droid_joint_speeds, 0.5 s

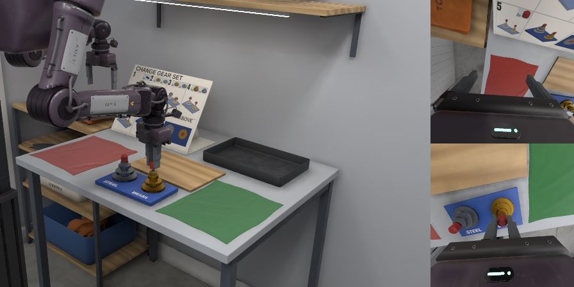R joints -27 -1 4 111 -7 -84 17, 313 -236 104, 0 0 -100, -25 -97 0, 21. L joints 31 -3 8 70 -34 -102 28, 590 212 230, 0 0 -100, 0 -100 0, 110. Torso joints 945. Base. Camera -752 -1012 674, 83 44 -36, 48 -87 5

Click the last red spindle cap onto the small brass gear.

[0.02, 0.01, 0.00, -0.06, 0.00, 0.04, 0.00, 0.91, 0.00, 0.00, 0.00, 0.00, 0.00, 0.00, 0.00, 0.00, 0.000, 0.000, 0.000, 0.000]
